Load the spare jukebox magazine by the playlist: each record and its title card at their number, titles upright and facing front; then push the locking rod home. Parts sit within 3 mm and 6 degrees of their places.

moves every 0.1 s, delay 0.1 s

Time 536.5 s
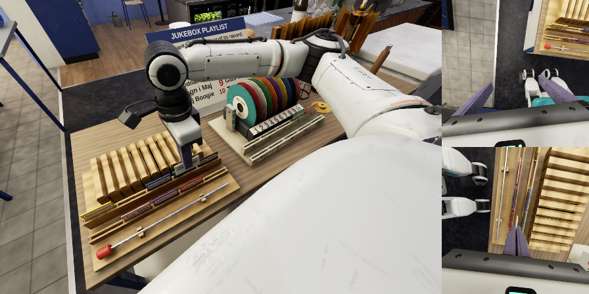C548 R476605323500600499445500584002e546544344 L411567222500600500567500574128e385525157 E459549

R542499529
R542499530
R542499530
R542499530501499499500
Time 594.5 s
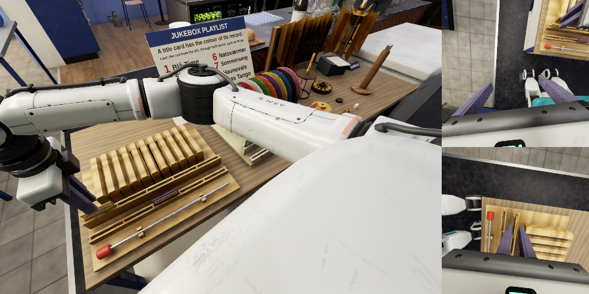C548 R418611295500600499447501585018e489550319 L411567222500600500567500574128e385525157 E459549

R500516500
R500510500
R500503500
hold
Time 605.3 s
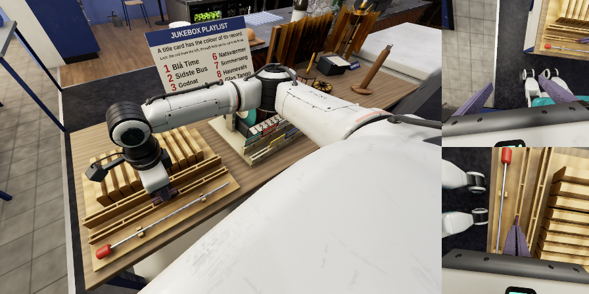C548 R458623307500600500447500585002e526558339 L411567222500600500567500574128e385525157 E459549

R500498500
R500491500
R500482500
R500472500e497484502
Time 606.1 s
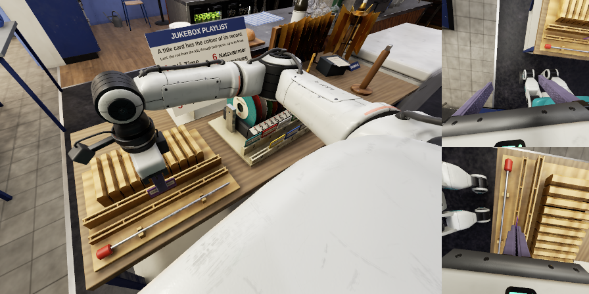C548 R460609308500600500447500585002e527551341 L411567222500600500567500574128e385525157 E459549

R540495523500499499500
R544498525
R544499525499499499500
R543499525500499500500
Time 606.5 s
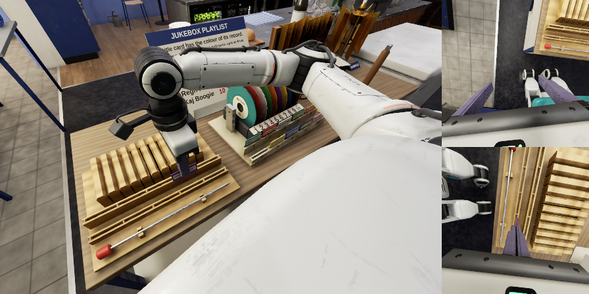C548 R475605317500600500446500584002e545549344 L411567222500600500567500574128e385525157 E459549

R544499525500499500500
R544498525500499499500
R544498526500499499500
R543498526
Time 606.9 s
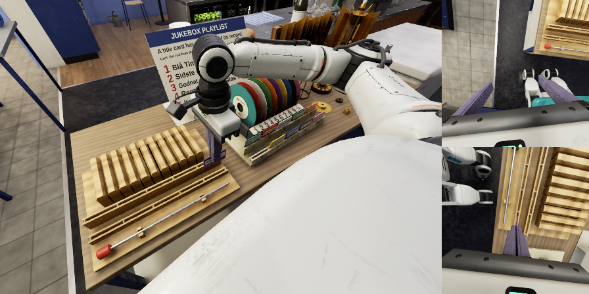C548 R495604329499600500444500583002e569547340 L411567222500600500567500574128e385525157 E459549

R543499525500499499500
R544499525
R543498525
R540500524501499500500
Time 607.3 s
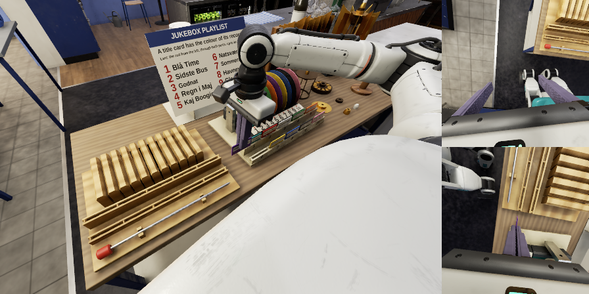C548 R512604339500600499443500582002e589544331 L411567222500600500567500574128e385525157 E459549

R536504521
R525510515
R514517508
R505523503
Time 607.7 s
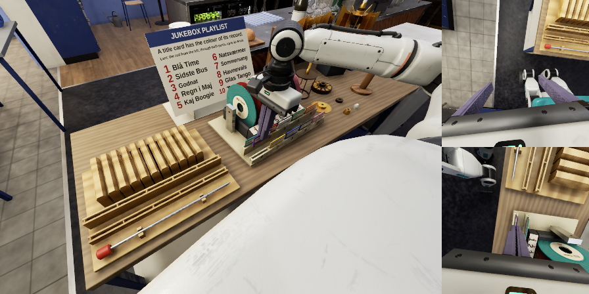C548 R529605349499600500443500582002e600541322 L411567222500600500567500574128e385525157 E459549

R501527501500500500500
R500524500
R500518500
R500510500
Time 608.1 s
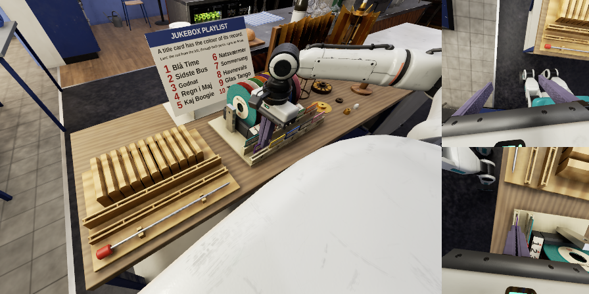C548 R531616350500600500442500582002e600541322 L411567222500600500567500574128e385525157 E459549

hold
hold
hold
R500504500
R500507500
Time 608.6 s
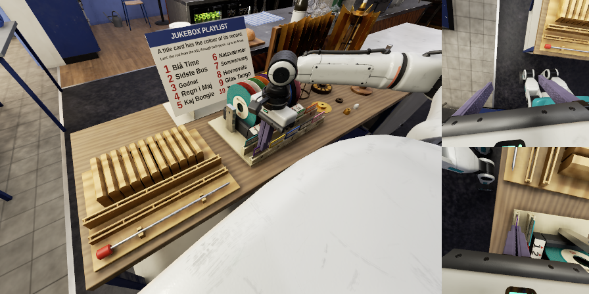C548 R531619350500600500442500582002e600542322 L411567222500600500567500574128e385525157 E459549

R500508500
R500507500
R500506500
R500505500
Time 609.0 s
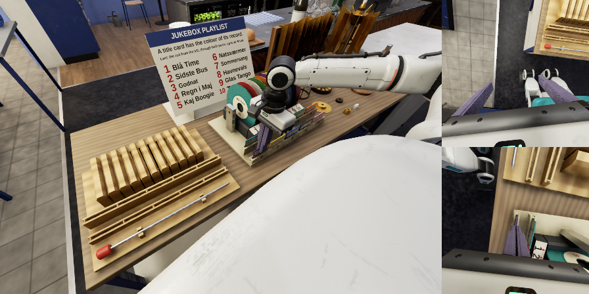C548 R531622350500600500442500582002e600542322 L411567222500600500567500574128e385525157 E459549

R500503500
hold
hold
R500500500500500500511 L500499500500500500460
L500498500500500500460
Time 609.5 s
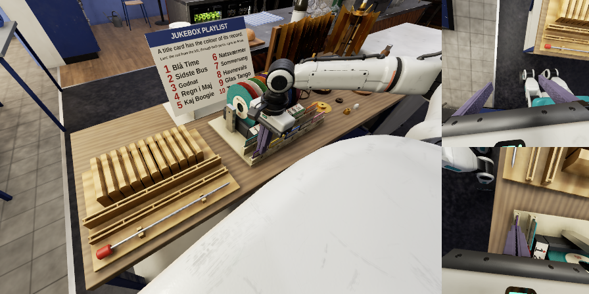C548 R531623350500600500442500582002e600542322 L411567222500600500567500574128e385525157 E459549

L500498500500500500460
L500497500
L500497500
R500499500 L500496500500500500460
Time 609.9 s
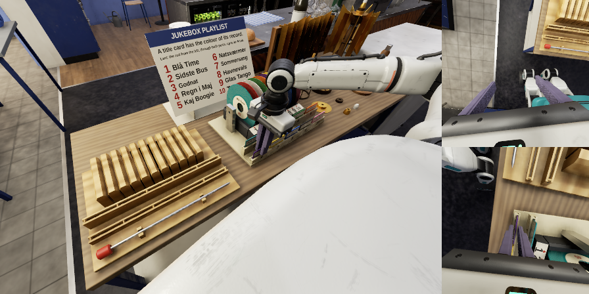C548 R531623350500600500442500582013e600542322 L412566222500600500567500574100e385524157 E459549

R500491500 L500496500500500500460
R500481500 L500495500500500500460
R499470499 L500494500500500500476
R497464497500500500527 L500494500
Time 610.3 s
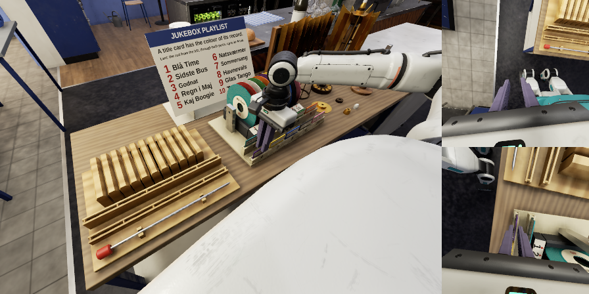C548 R531619350500600500442500582013e600542322 L411564222500600500567500574031e385524158 E459549

R487471490 L500494500
R476483483 L500493500
R466494476e477506521 L499493500
R459501470499501499500e470507525 L499492500
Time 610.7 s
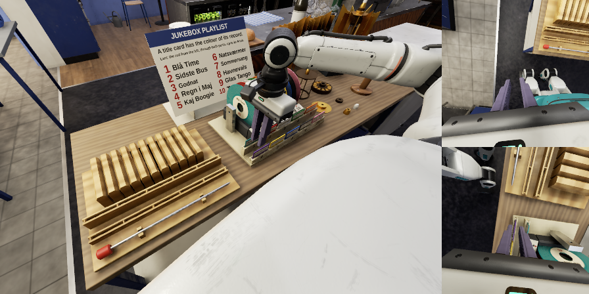C548 R525607346499600500442500582019e597542324 L411561222500600500567500574026e385523158 E459549

R457503469 L500492500
R457503469 L500493500
R457503469 L500493500
R457503468500501501500 L500493500
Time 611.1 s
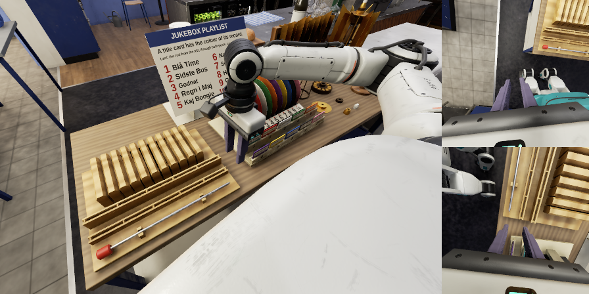C548 R504608330501600500443501582040e581546335 L411557222500600500567500574026e385521159 E459549

R457503468e450506516 L500494500
R457503469 L500495500
R457503469 L500495500
R458503469499501500500 L500495500
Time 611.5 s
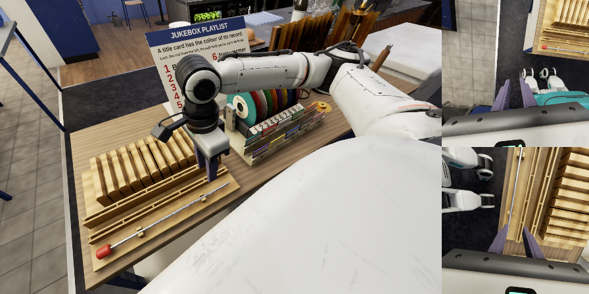C548 R487608318500600500444500583040e558549343 L411555222500600500567500574026e385520160 E459549

R458503469 L500496500
R457503469500501501500 L500497500
R457503469 L500497500
R457502469 L500497500
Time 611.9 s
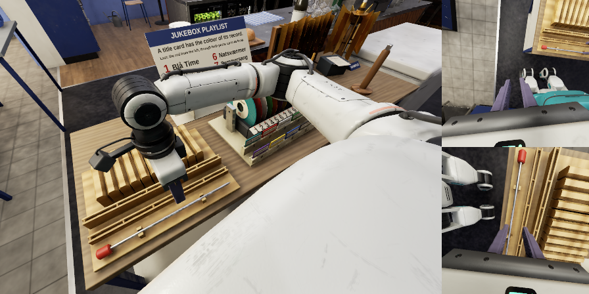C548 R466610302501600500445501584040e532552342 L411553222500600500567500574026e385519161 E459549

R457502469 L500498500
R457503469500501501500e453498479 L500499500
R457503469
R458503469 L500500500
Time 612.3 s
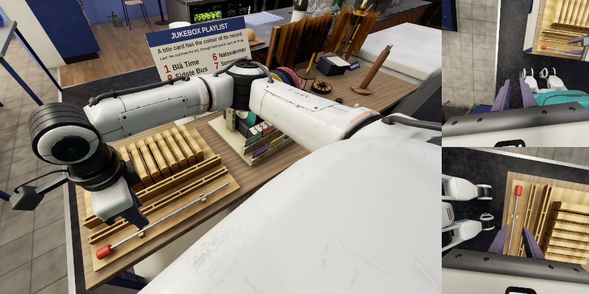C548 R449611290501600500446501584040e509553334 L411552222500600500567500574026e385519161 E459549

R459504470
R462506473500501501500
R472511481
R483517489
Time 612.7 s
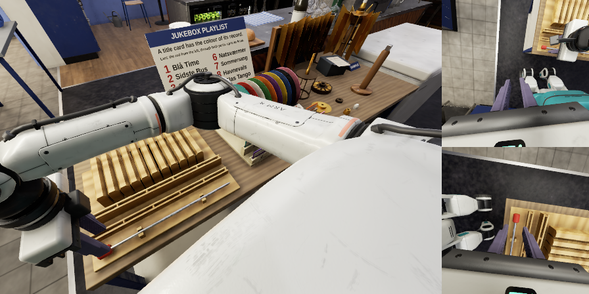C548 R430614275501600500447501585040e491553320 L411552222500600500567500574026e385519161 E459549

R492519495
R497517498
R499510500
hold
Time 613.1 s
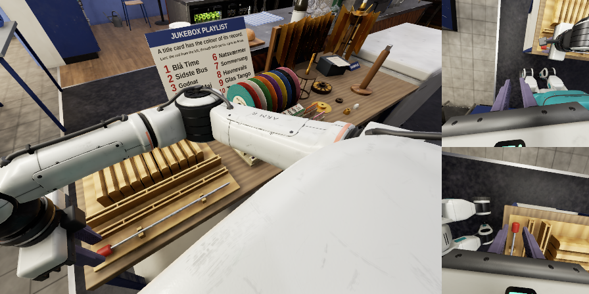C548 R427621273501600500447500585040e488557316 L411552222500600500567500574026e385519161 E459549

hold
R500500501
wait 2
R500507501
R500515501
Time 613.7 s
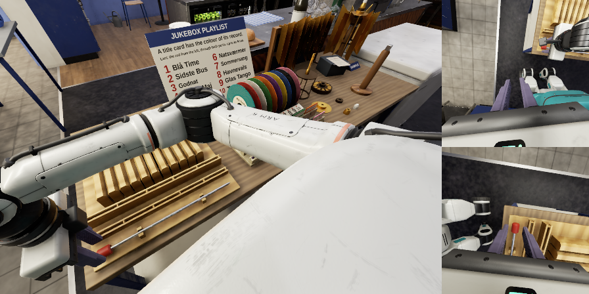C548 R427622273500600500447500585040e488557316 L411552222500600500567500574026e385519161 E459549

R500517501
R500515500
R500509500
hold
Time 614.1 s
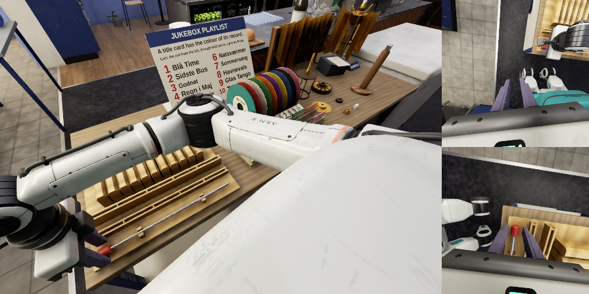C548 R427629273500600500447500585040e489561315 L411552222500600500567500574026e385519161 E459549

hold
R500500500500500500460
hold
hold
hold
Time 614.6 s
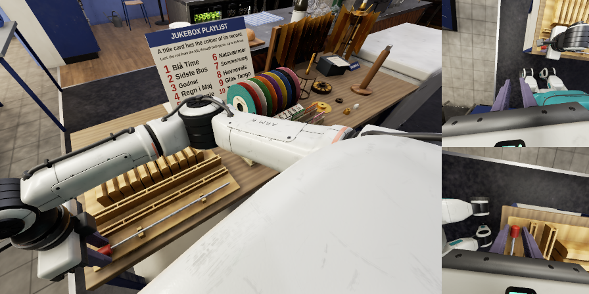C548 R427629273500600500447500585025e489561315 L411552222500600500567500574026e385519161 E459549

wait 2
R500499500
R500492500
R500482500
R500474501500500500500e498484504
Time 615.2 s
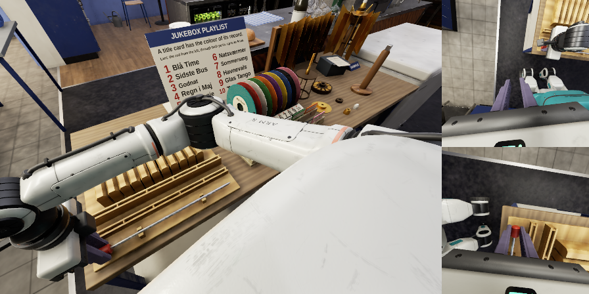C548 R427628273500600500447500585023e489560315 L411552222500600500567500574026e385519161 E459549

R500470502
R500473508501500500500
R500479516502499500500
R499487527503499501500
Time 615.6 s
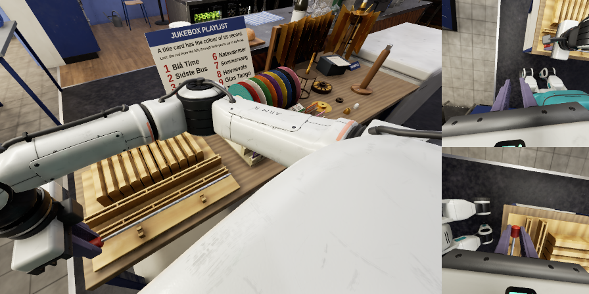C548 R427617274499600500447500585023e489553318 L411552222500600500567500574026e385519161 E459549

R499493537503499502500
R499496541504499502500
R499497542505499502500
R498498542505499502500
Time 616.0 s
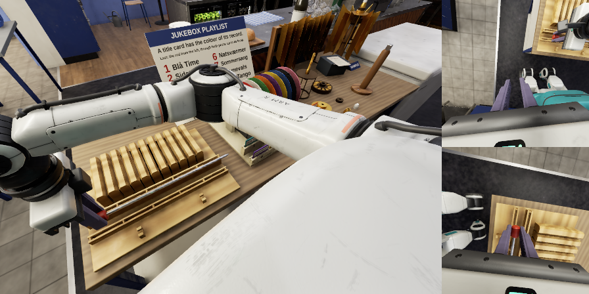C548 R426612290496600504445494584023e494551323 L411552222500600500567500574026e385519161 E459549

R498498542504499502500
R499497543504499502500
R499497543505499502500e513493510
R499498542505499502500e512492509
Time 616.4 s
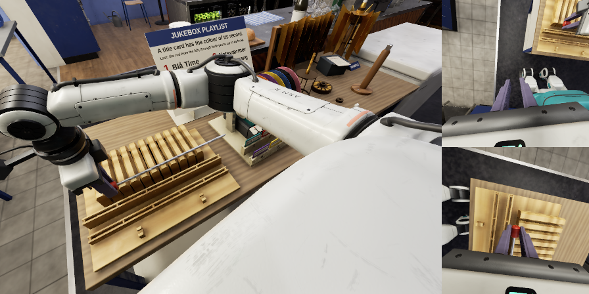C548 R425611309492599510444487582023e501549329 L411552222500600500567500574026e385519161 E459549

R499498539504499502500
R499498530503500501500
R499498521503500501500
R500499510
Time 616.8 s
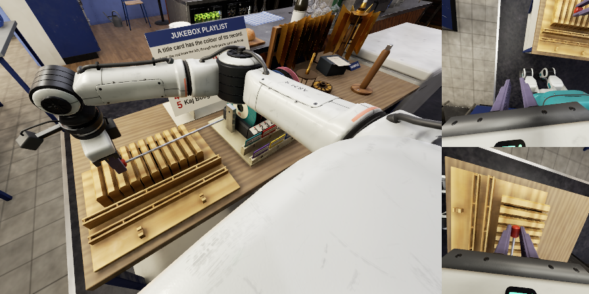C548 R425610325489598515443481580023e505547332 L411552222500600500567500574026e385519161 E459549

hold
R500500500
hold
R500499500
R502499501
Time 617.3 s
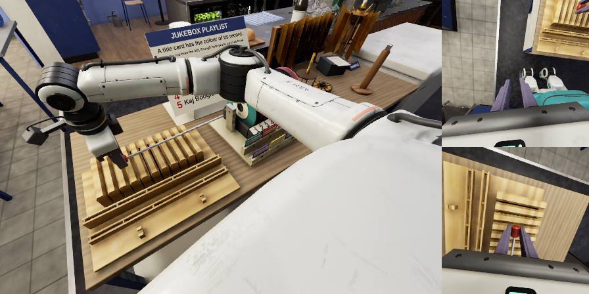C548 R424610328488598517443479580023e506547333 L411552222500600500567500574026e385519161 E459549

R504499503
R505499503
R505499503501500499500
R505500503
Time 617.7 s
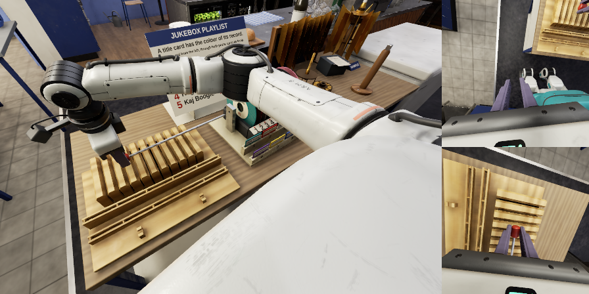C548 R426610329488598517443479580023e507547333 L411552222500600500567500574026e385519161 E459549

R505500504
R505500503500500499500
R505499503
R505499503
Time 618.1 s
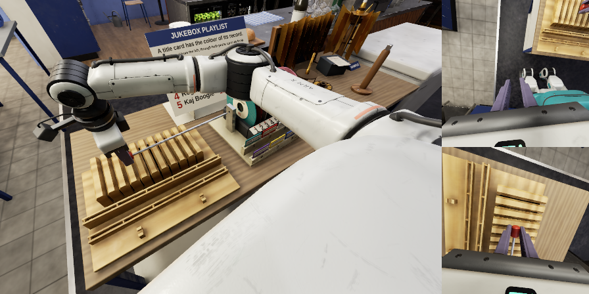C548 R428610331489598517443479580023e509547334 L411552222500600500567500574026e385519161 E459549

R505500503
R505500503
R505499504
R505499503
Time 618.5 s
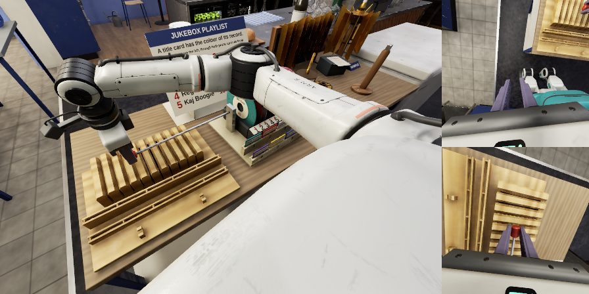C548 R430610332489598517443479580023e511547335 L411552222500600500567500574026e385519161 E459549

hold
R501500501
hold
hold
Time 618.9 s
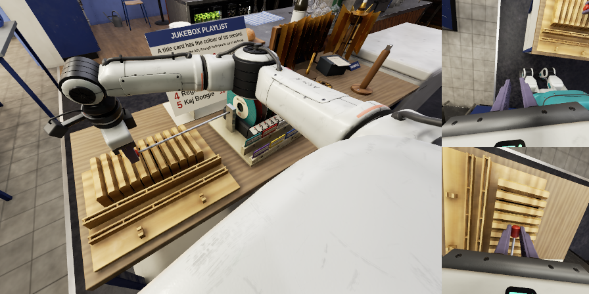C548 R431610333489598517443480580023e512547336 L411552222500600500567500574026e385519161 E459549

R505499503
R510499507
R517500512
R523500516
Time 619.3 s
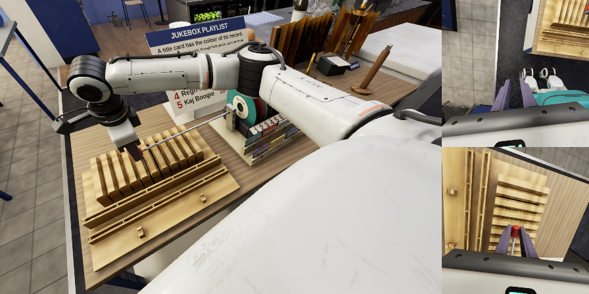C548 R434610335489598517443479580023e515547337 L411552222500600500567500574026e385519161 E459549

R529499520
R532499522e534496510
R533500523
R532499523
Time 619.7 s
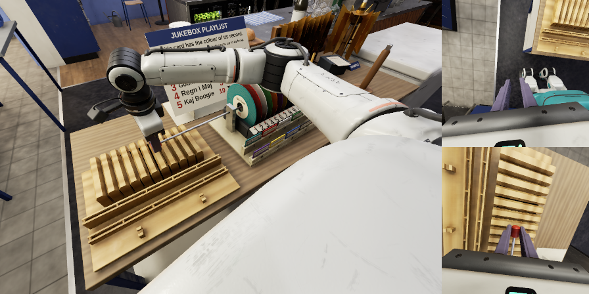C548 R447610344488598517443479580023e528547342 L411552222500600500567500574026e385519161 E459549

R533500522
R533500522
R533500523
R533500523
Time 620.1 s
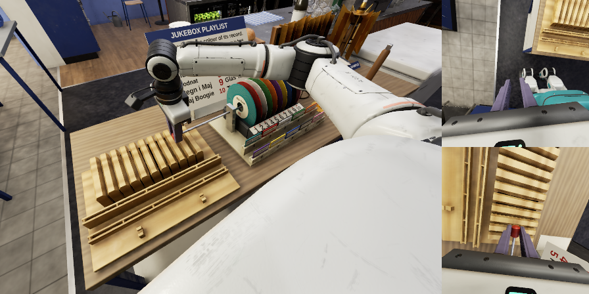C548 R462610354488598517443479580023e543547344 L411551222500600500567500574026e385519161 E459549

R532500523
R532500523
R533500523e529494496
R533500523
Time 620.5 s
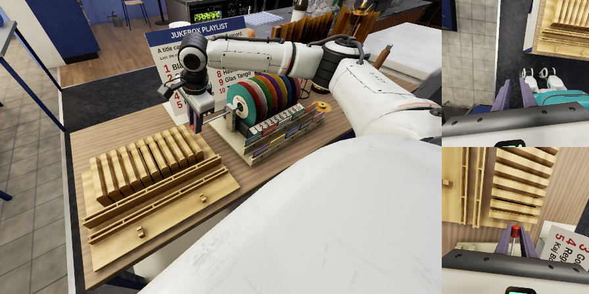C548 R476610365489598517443479580023e557547343 L411552222500600500567500574026e385519161 E459549

R533500523
R531500522
R525500518
R518500513
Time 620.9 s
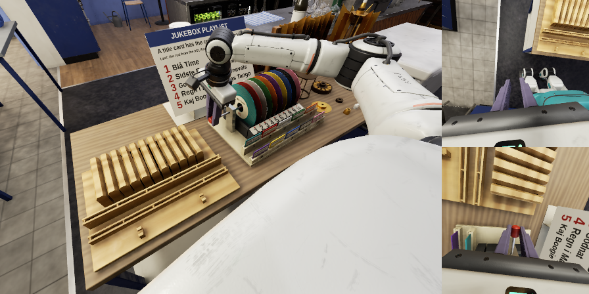C548 R490610375489598517443480580023e568545341 L411552222500600500567500574026e385519161 E459549

R510500507
hold
hold
hold
R501500500500500500500
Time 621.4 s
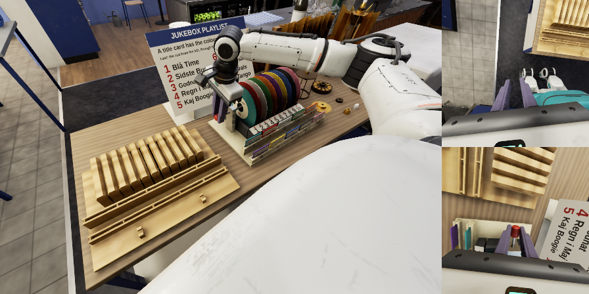C548 R494610377489598517443480580023e572545339 L411552222500600500567500574026e385519161 E459549

R503500502
R505500503
R505500503
R505500503
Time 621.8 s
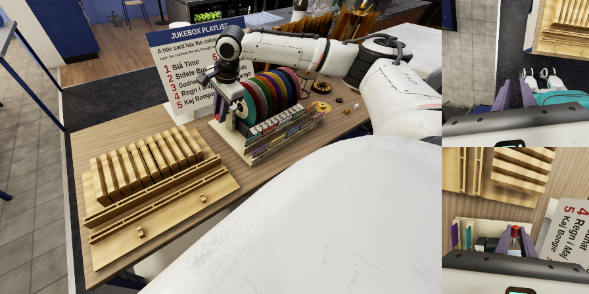C548 R495610378489598517443480580023e573545339 L411552222500600500567500574026e385519161 E459549

R505500504
R504500504
R504500503
R505500503
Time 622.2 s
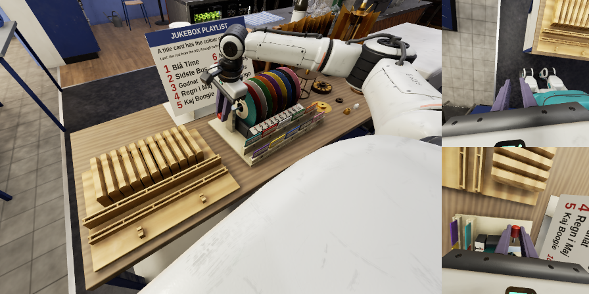C548 R497610379489598517443480580023e574545339 L411552222500600500567500574026e385519161 E459549

R505500503
R505500503
R505500504
R504500504
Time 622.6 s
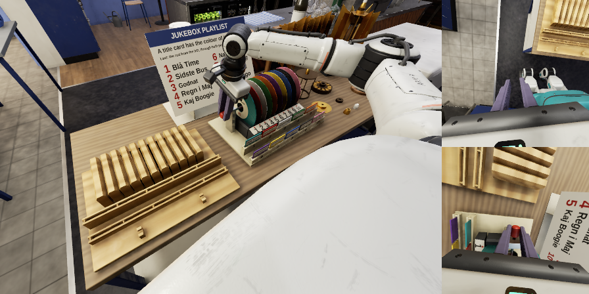C548 R499610381489598517443480580023e575545338 L411552222500600500567500574026e385519161 E459549

R504500503
R505500503
R505500503
R500500500
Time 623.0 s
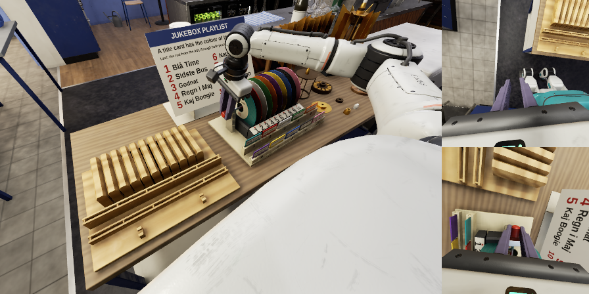C548 R500610382488598517443480580023e576545338 L411552222500600500567500574026e385519161 E459549

hold
hold
hold
hold
hold
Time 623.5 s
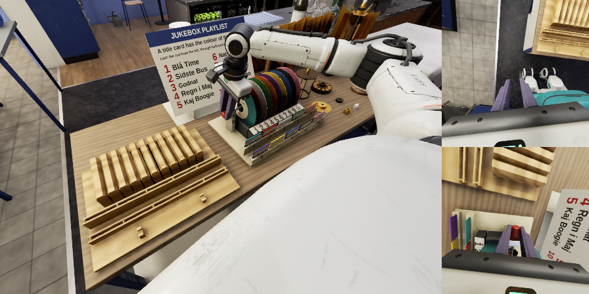C548 R500610382488598517443479580023e576545338 L411552222500600500567500574026e385519161 E459549

R501500500500500500517
hold
hold
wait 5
R499498499
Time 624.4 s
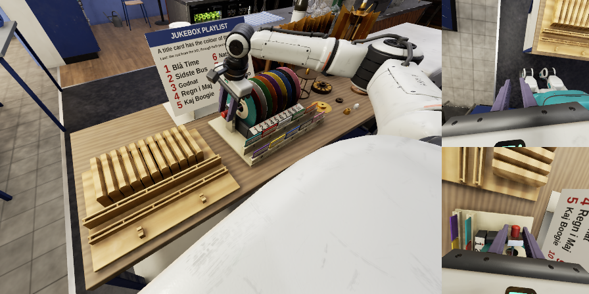C548 R500610382488598517443480580040e576545338 L411552222500600500567500574026e385519161 E459549

R498492497
R498485495
R498479493
R497476492
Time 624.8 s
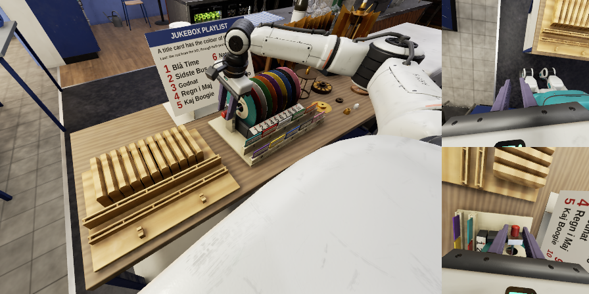C548 R500607381489598517443479580040e576544338 L411552222500600500567500574026e385519161 E459549

R495471489
R492467486
R491465484
R490464484
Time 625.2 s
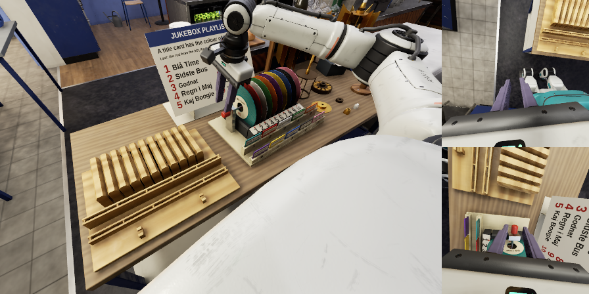C548 R498594376488598517443479580040e575541338 L411552222500600500567500574026e385519161 E459549

R490464484
R491467485
R493475489e492487502
R495483493e495489501
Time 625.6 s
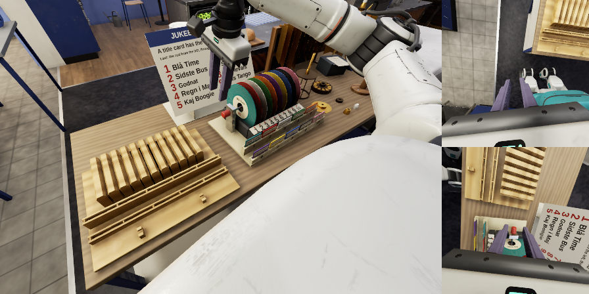C548 R494580369488598517443479580040e570537340 L411552222500600500567500574026e385519161 E459549

R498491497e496496501
hold
hold
hold
